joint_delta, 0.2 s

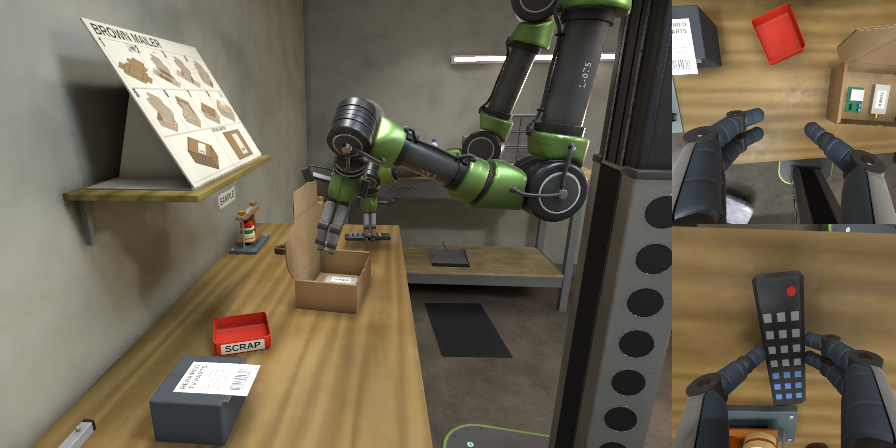R joints 12 10 71 -39 -66 -106, 522 -381 42, 0 0 -100, -26 97 0, 39, tips 0 -27 145, 12 29 146, -12 28 147. L joints 17 0 114 45 -107 84, 488 253 233, 26 0 -97, -1 -100 0, 44, tips 0 31 145, 12 -30 146, -12 -30 146. Torso joints 780. Base. Camera 287 1017 498, 23 -93 -28, -97 -24 -1

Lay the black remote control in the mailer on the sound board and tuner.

R450477584536454408485t500514496i500488497m500487497 L501500500500500499499t500500500i500500500m500500500 B500500500
